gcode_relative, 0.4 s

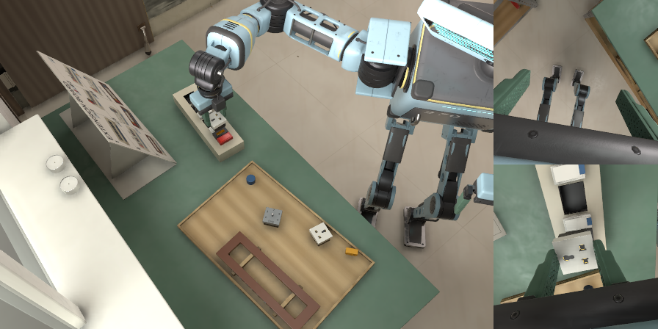R 230 -681 130, 0 0 -100, -76 65 0, 44. L 462 17 259, 0 0 -100, 0 -100 0, 110. Base. Camera 1002 -358 1204, -50 -16 -85, -23 97 -4

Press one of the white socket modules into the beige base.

T1 G91 G1 X-36.1 Y-31.5 Z-24.7 A-0.2 B0.0 C-2.4 S34.0
